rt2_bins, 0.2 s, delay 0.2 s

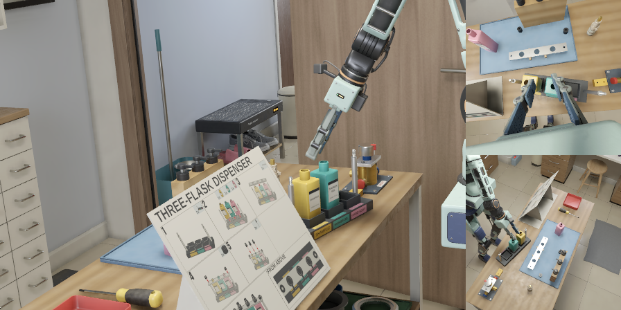R 471 -195 201, 48 5 -88, 12 -99 1, 42. Base. Camera -198 1443 694, 46 -84 -27, -88 -46 -8

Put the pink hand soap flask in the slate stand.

0 155 162 136 128 127 114 178 128 128 128
